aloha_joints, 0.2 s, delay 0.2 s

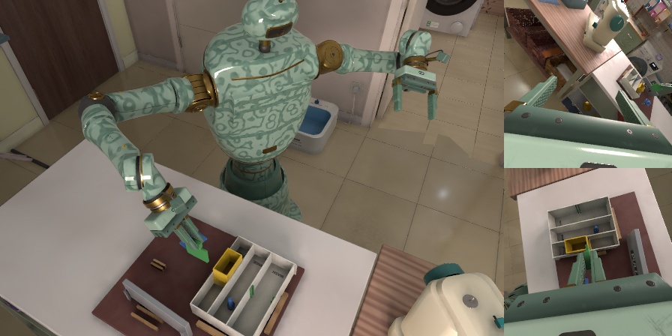R joints -27 112 44 90 -81 73 -43, 573 -406 185, 44 32 -84, 58 -81 0, 11. L joints 50 72 0 131 113 -87 -113, 483 290 263, 73 -44 -53, -29 -89 35, 110. Torso joints 246. Base. Camera 1062 -475 921, -63 28 -72, 42 91 -2
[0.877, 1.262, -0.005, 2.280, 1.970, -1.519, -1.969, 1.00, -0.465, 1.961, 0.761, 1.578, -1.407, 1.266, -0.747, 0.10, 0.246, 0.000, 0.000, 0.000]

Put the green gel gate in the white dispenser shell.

[0.873, 1.261, -0.002, 2.280, 1.969, -1.518, -1.972, 1.00, -0.683, 2.232, 0.852, 1.396, -1.263, 1.107, -0.655, 0.00, 0.246, 0.000, 0.000, 0.000]
